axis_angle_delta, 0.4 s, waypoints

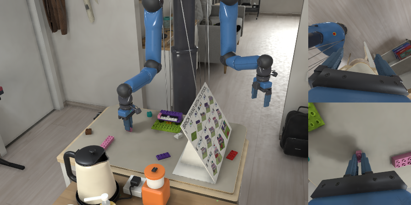R 372 -421 35, 0 0 -100, 79 -61 0, 14. L 406 301 125, 1 0 -100, 98 20 1, 94. Base. Camera 1739 -419 938, -87 9 -49, 14 99 -6

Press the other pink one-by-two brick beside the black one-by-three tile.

right position: 0.0 1.5 2.7; rotation: -0.01 -0.01 1.00 5.3; gripper: 0.0
base: 0.0 0.0 0.0
